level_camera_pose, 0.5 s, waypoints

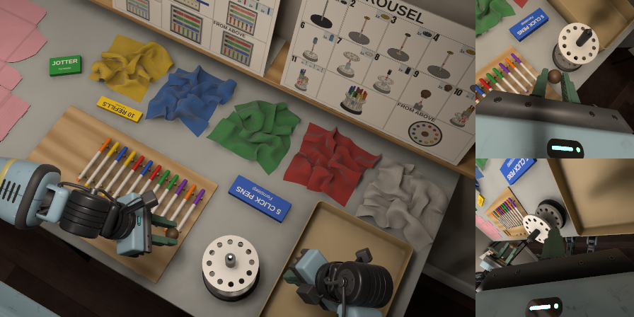R 105 993 197, -46 86 23, 61 50 -62, 0. L -138 995 285, 61 79 6, 10 0 -100, 26. Base. Camera 1163, 0 91 42, 100 0 0
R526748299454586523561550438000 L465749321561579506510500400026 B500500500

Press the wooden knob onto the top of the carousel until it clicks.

L492742311561579506510500400015
